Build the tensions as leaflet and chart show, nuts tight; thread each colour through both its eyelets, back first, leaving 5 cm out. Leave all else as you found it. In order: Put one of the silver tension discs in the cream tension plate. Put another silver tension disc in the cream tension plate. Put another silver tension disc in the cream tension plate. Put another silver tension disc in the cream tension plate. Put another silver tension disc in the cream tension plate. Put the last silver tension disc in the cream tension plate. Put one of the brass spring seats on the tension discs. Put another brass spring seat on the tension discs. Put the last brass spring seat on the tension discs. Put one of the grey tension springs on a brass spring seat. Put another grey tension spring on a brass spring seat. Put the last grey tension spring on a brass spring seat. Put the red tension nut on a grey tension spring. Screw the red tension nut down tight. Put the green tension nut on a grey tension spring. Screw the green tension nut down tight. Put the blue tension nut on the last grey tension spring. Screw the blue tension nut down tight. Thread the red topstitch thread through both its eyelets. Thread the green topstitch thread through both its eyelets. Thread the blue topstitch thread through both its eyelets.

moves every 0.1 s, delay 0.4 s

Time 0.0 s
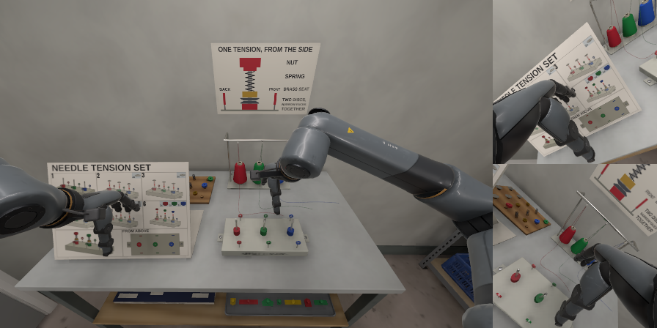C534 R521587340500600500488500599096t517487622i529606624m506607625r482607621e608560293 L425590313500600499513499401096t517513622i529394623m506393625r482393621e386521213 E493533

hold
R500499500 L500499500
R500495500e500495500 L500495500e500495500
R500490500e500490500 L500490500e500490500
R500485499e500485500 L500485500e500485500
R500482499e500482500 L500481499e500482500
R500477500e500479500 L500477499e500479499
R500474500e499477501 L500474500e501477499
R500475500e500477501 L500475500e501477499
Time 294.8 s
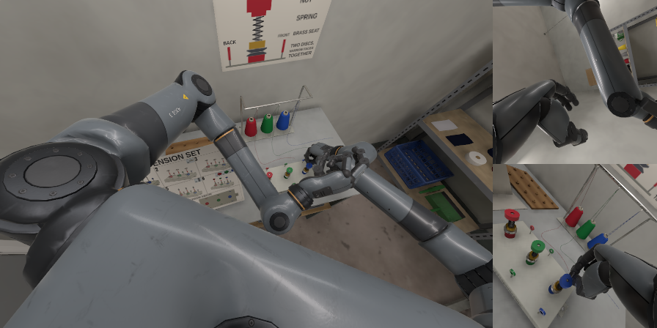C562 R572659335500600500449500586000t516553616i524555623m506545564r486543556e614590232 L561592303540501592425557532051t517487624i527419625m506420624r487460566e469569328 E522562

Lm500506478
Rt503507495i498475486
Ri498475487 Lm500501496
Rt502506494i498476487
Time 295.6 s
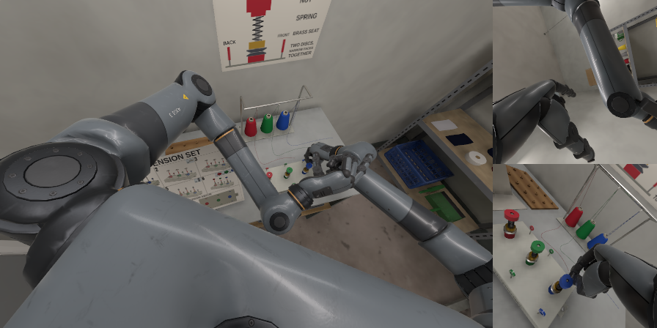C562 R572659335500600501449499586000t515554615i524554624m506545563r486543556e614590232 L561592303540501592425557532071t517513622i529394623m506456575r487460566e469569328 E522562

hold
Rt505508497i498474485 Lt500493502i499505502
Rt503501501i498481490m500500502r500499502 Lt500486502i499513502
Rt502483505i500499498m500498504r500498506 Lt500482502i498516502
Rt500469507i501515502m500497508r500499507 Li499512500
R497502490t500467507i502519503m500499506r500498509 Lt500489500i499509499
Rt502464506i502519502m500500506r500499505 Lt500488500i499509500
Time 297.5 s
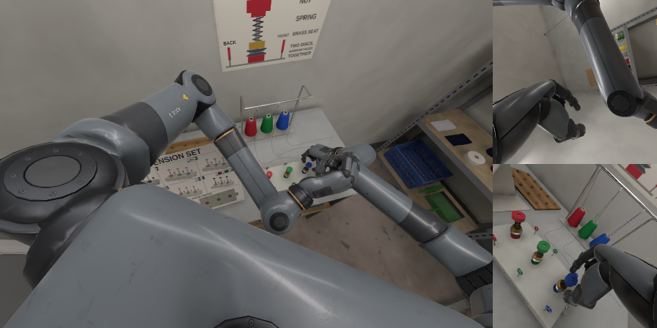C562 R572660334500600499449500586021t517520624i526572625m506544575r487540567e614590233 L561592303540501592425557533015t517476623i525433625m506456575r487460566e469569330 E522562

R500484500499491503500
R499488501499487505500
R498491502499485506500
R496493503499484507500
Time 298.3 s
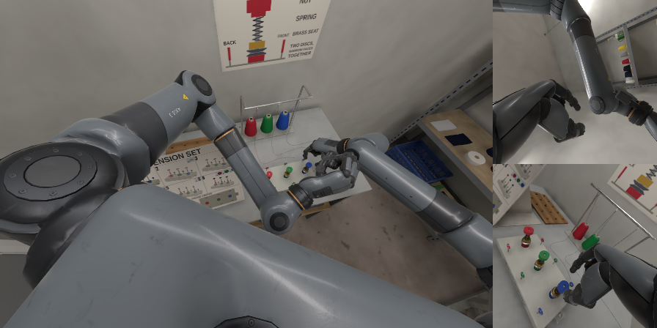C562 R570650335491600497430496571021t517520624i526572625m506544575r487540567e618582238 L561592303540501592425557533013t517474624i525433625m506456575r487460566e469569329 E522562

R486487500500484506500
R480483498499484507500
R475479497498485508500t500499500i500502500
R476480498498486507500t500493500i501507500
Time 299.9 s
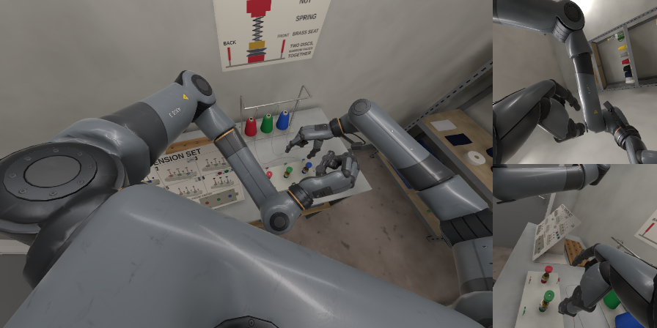C562 R553636334472595484406477527050t517501624i528591625m506544575r487540567e610583254 L561592303540501592425557532013t517474624i525433625m506456575r487460566e469569329 E522562

L501499495 B463502432
B461503431
R498500501 B462502432
B465502437
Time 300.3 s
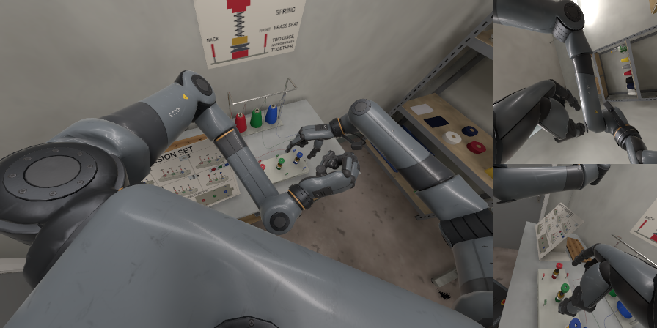C562 R553636334472595483406478527050t517501624i528591625m506544575r487540567e610582254 L561592303540501591425557533013t517474624i525433625m506456575r487460566e469569329 E522562

B470502448
B477501459
B486501475
R499501504 L499501505 B495500490
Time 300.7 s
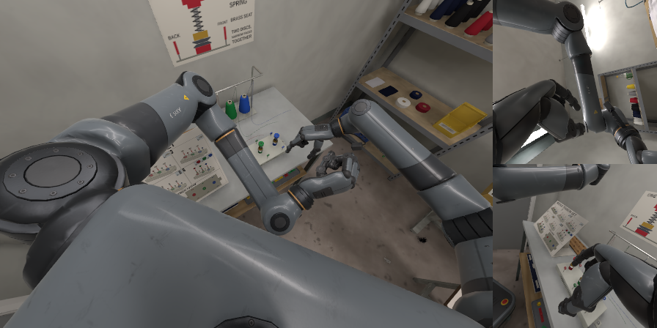C562 R553636335472595484406477527050t517501624i528591625m506544575r487540567e611582255 L561592303540501592425557533013t517474624i525433625m506456575r487460566e470570330 E522562

R498502505 L498501506 B505500497
B518500495
B531500488
B543500481
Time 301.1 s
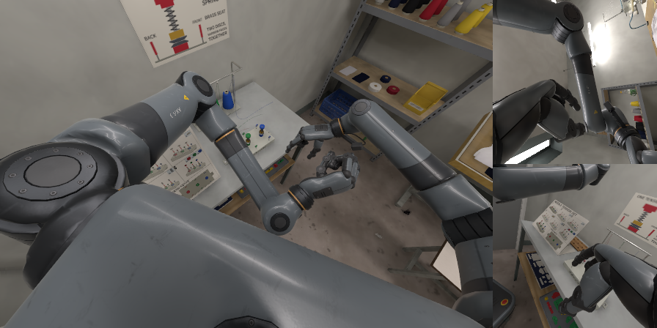C562 R553636335472595484407477527050t517501624i528591625m506544575r487540567e611582256 L561592304540501592425557533013t517474624i525433625m506456575r487460566e469570331 E522562

B551499477
B557499474
R502501501 B559499474
L500500500 B559499476
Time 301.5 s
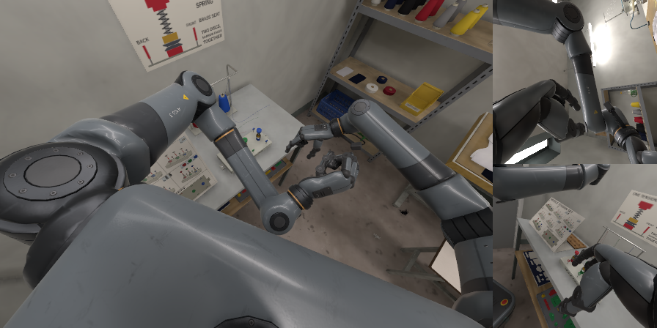C562 R553636335473595484406478527050t517501624i528591625m506544575r487540567e612582256 L561592304540501592425557533013t517474624i525433625m506456575r487460566e470570331 E522562

B556499477
B550499480
B541499483
R499499499 B530499488
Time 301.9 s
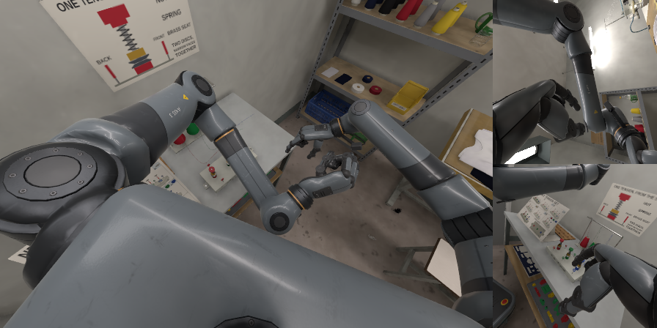C562 R553636334472595484406478527050t517501624i528591625m506544575r487540567e611582254 L561592303540501592425557532013t517474624i525433625m506456575r487460566e469569329 E522562

B517500494
R497497496 B506500502
B500500511
B499500523
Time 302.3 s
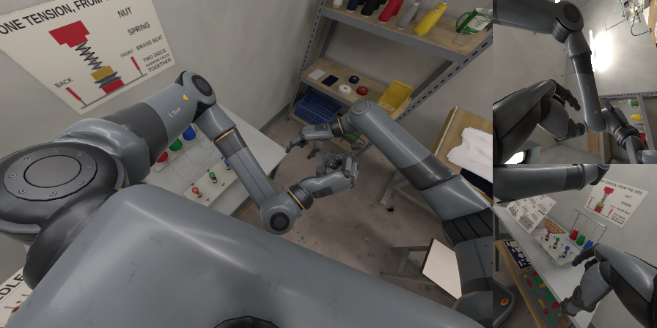C563 R552636334472595483407477527050t517501624i528591625m506544575r487540567e610582253 L561593303540502592424557532013t517474624i525433625m506456575r487460566e469569328 E522562

R499500500 L498500500 B499500536
B499500548
R499501503 L499501504 B499500557
B499500564
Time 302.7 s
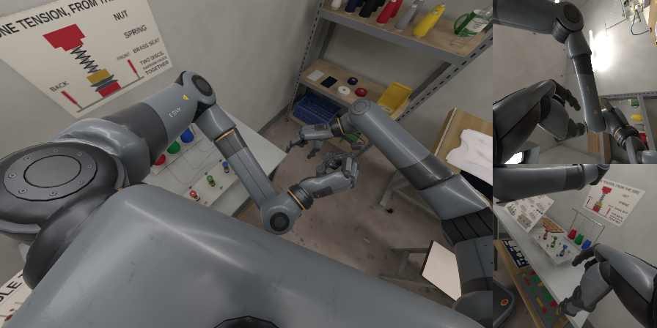C562 R553636335472595484406477527050t517501624i528591625m506544575r487540567e611582256 L561592304540501592425557533013t517474624i525433625m506456575r487460566e470570330 E522562

R497499499 B499500570
B499500574
B499500578
L500500501 B499500578
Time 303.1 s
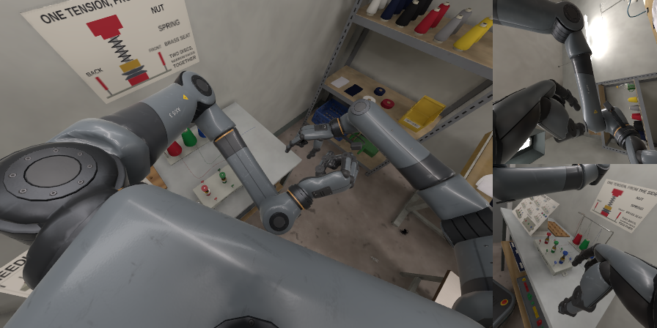C562 R552636335472595484407477527050t517501624i528591625m506544575r487540567e610582254 L561593303540501592424557532013t517474624i525433625m506456575r487460566e469569329 E522562

B499500576
B499500572
B499500565
B499500556
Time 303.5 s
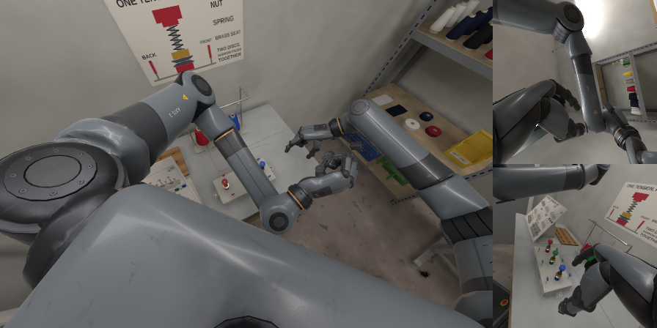C562 R552636335472595484406477527050t517501624i528591625m506544575r487540567e610582255 L561592304540501592425557532013t517474624i525433625m506456575r487460566e469569329 E522562

B499500546
R502500499 L502500499 B499500535
B499500523
B500500510
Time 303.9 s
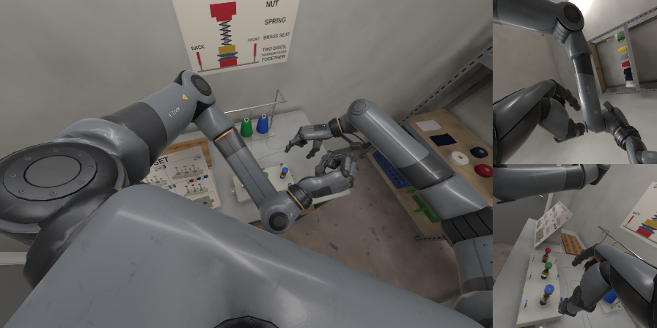C562 R552636335473595484406478527050t517501624i528591625m506544575r487540567e611582255 L561592304540501592425557533013t517474624i525433625m506456575r487460566e469569329 E522562

R502500499 L501500498
hold
hold
hold
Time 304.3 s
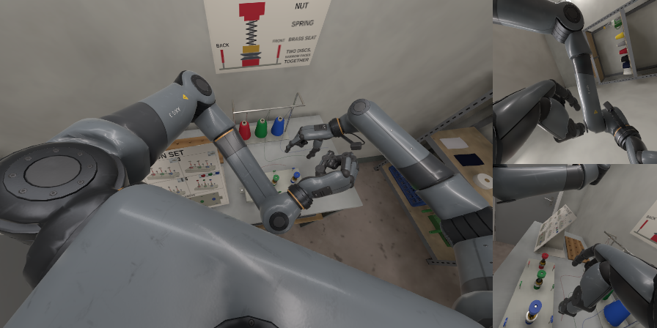C562 R552636335473595484406478527050t517501624i528591625m506544575r487540567e611582255 L561592304540501592425557533013t517474624i525433625m506456575r487460566e469569329 E522562

hold
R495501502497504503500
R490502505494509507500
R488502506493512510500
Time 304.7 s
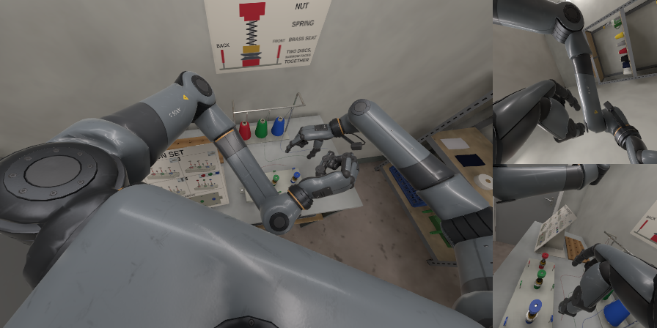C562 R553636335472595484406477527050t517501624i528591625m506544575r487540567e610582255 L561592303540501592425557533013t517474624i525433625m506456575r487460566e469570329 E522562

R487502507492513511500
R486503507492513511500
R485503507492513510500
R485502507492513510500
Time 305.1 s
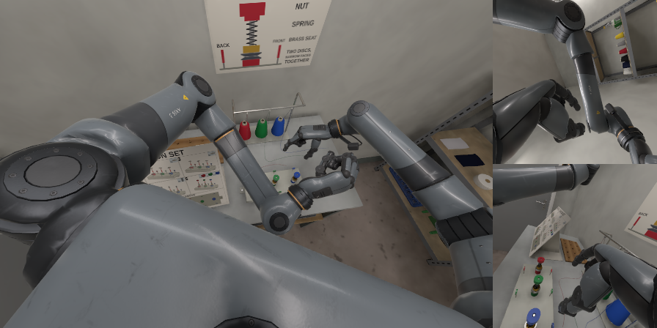C562 R549636336462591481412472539050t517501624i528591625m506544575r487540567e609585255 L561592303540501592425557533013t517474624i525433625m506456575r487460566e469570329 E522562

R486503506492513511500
R486503506492513511500
R486503506492513510500
R485502506492513510500
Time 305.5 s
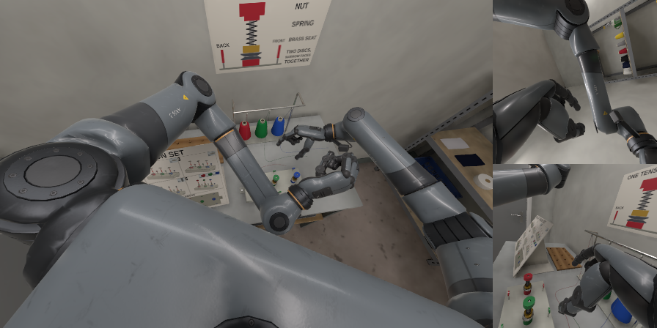C562 R542637339445580479427465559050t517501624i528591625m506544575r487540567e606590253 L561592303540501592425557533013t517474624i525433625m506456575r487460566e469570329 E522562

R485502506491513511500e496508494
R486502506491513511500
R486503505492513510500
R486502505492513510500
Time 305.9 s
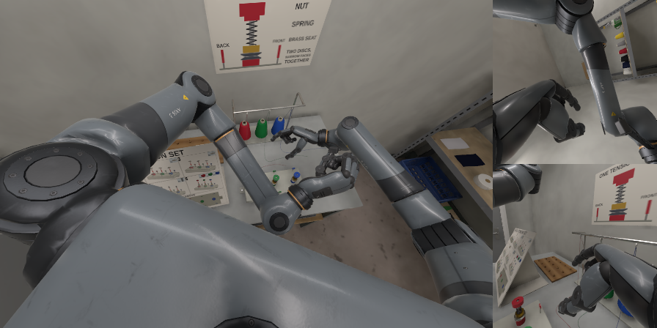C562 R536638342429568482446464576050t517501624i528591625m506544575r487540567e603595251 L561592303540501592425557533013t517474624i525433625m506456575r487460566e469570329 E522562

R486503505492513511500
R487502505492513511500
R486502504492514511500
R486503504492514510500
